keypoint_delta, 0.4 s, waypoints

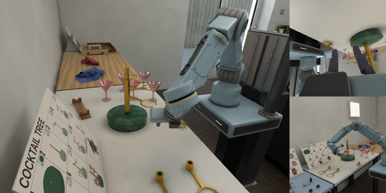R 103 385 581, -2 83 55, -100 0 -4, 36. Camera 524, 1 43 90, 100 -3 0

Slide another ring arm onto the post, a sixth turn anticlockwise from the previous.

R569582396533502481535502508
